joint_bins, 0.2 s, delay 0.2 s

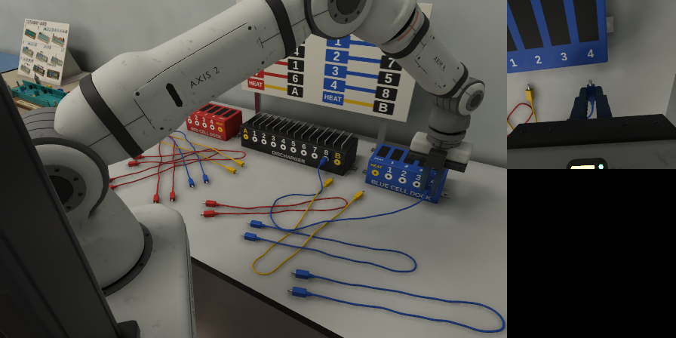R joints 78 62 66 0 53 -32, 197 -671 834, 0 1 -100, -73 -68 -1, 12. Torso joints 533. Base. Camera -328 -173 1316, 82 -15 -56, -21 -98 -4

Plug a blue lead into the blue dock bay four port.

128 129 128 128 128 128 0 128 128 128 128
